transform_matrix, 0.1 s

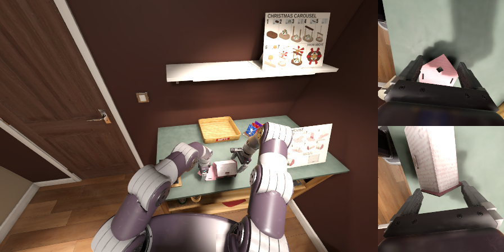R 481 -307 89, -3 21 -98, 99 16 1, 94. L 446 -74 29, -2 4 -100, 99 15 -2, 85. Base. Camera 23 4 860, 73 2 -68, 2 -100 0
right matrix: -0.153 0.988 -0.026 0.481 0.966 0.155 0.206 -0.307 0.207 0.006 -0.978 0.089; gripper: 0.094
left matrix: -0.154 0.988 -0.025 0.446 0.987 0.155 0.042 -0.074 0.046 -0.018 -0.999 0.029; gripper: 0.085
base: 0.000 0.000 0.000

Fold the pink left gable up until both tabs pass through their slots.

right matrix: -0.152 0.988 -0.037 0.478 0.966 0.157 0.207 -0.306 0.210 -0.004 -0.978 0.079
left matrix: -0.149 0.989 -0.019 0.449 0.988 0.150 0.027 -0.083 0.029 -0.015 -0.999 0.041; gripper: 0.084
base: 0.000 0.000 0.001
